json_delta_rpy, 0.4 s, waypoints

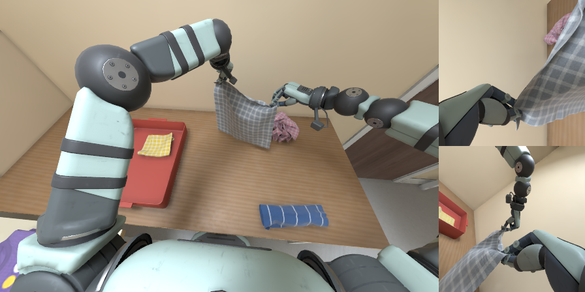R 556 -150 303, 33 47 -82, 46 68 57, 0, tips 13 36 105, 23 40 105, 6 40 104, -8 36 47. L 673 48 304, 19 32 -93, -87 50 0, 0, tips 15 -37 104, 24 -43 106, 4 -35 104, -8 -36 47. Base. Head 5 55. Camera 127 4 638, 57 5 -82, 9 -100 0

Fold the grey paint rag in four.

{"right": {"position": {"x": -0.7, "y": 0.9, "z": -0.1}, "rotation": {"roll": -0.1, "pitch": 0.2, "yaw": 0.5}, "thumb": {"thumb_x": 1.4, "thumb_y": 22.0, "thumb_z": -10.2}, "index": {"index_x": -6.9, "index_y": -10.6, "index_z": -4.9}, "middle": {"middle_x": -2.3, "middle_y": -7.4, "middle_z": -4.1}, "ring": {"ring_x": 0.0, "ring_y": -1.2, "ring_z": 1.5}}, "left": {"position": {"x": -0.2, "y": 2.0, "z": 0.0}, "thumb": {"thumb_x": 0.7, "thumb_y": -20.1, "thumb_z": -9.7}, "index": {"index_x": -7.1, "index_y": 11.9, "index_z": -4.9}, "middle": {"middle_x": -0.1, "middle_y": 5.8, "middle_z": -4.0}, "ring": {"ring_x": 0.1, "ring_y": 1.1, "ring_z": 0.9}}, "base": {"forward": 0.0, "left": 0.4, "turn_left": 0.0}}
